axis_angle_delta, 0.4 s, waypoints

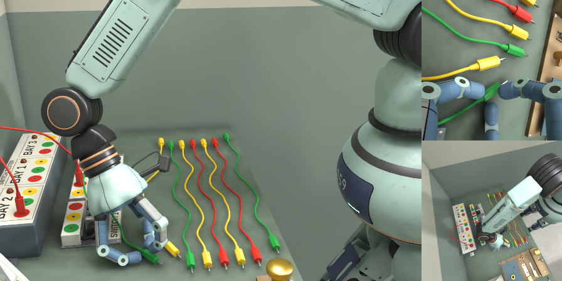R 457 146 9, -40 35 -85, 26 93 26, 20, tips 0 -18 133, 15 9 132, -16 9 133. Base. Camera 455 749 483, -14 -90 -42, -99 15 0

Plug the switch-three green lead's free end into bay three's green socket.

position: 0.9 -0.8 0.0; rotation: -0.01 -0.05 -1.00 10.3; gripper: 2.4; thumb: 0.0 -0.1 0.0; index: 0.2 0.1 0.1; middle: 0.0 0.1 0.0
base: 0.0 0.0 0.0
